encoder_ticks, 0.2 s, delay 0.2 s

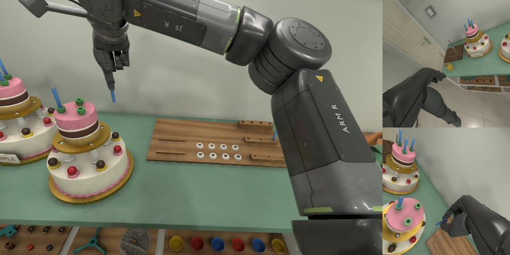R joints 129 30 -97 81 -97 84 -120, 605 -147 274, 0 0 -100, 99 -16 0, 0, tips 15 38 124, 16 57 125, 7 45 65, -10 42 58, -21 41 52. L joints 149 65 -99 94 96 -94 28, 462 373 356, 0 0 -100, -100 0 0, 96, tips 15 12 123, 21 -106 124, 4 -106 125, -13 -107 122, -28 -104 102. Torso joints 198. Base. Head -35 30. Camera 140 -51 477, 63 -50 -59, -57 -82 8
3511,2385,946,2970,942,3004,683,0,15,38,124,16,57,125,7,45,65,-10,42,58,-21,41,52,3745,2792,927,3118,3142,979,2371,96,15,12,123,21,-106,124,4,-106,125,-13,-107,122,-28,-104,102,198,0,0,2048,1651,2386

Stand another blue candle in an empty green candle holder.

3503,2234,965,2798,963,2993,625,0,16,45,122,17,51,123,7,45,65,-10,41,58,-21,41,53,3746,2791,928,3118,3142,978,2373,96,15,12,123,21,-106,124,4,-106,125,-13,-107,122,-28,-104,102,197,0,0,2048,1652,2386
